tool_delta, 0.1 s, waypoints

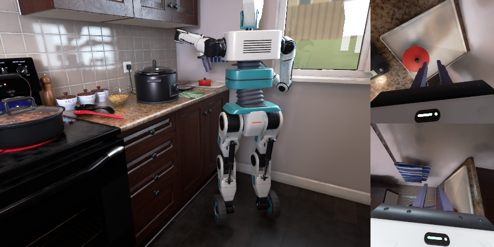R 393 119 1983, -35 14 93, 4 99 -13, 32. L 194 175 2014, 26 95 16, 76 -31 58, 32. Base. Camera 1226, -1 31 95, 100 3 0

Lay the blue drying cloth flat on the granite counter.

R500500501500499500500 L501498499500499501500 B594504550
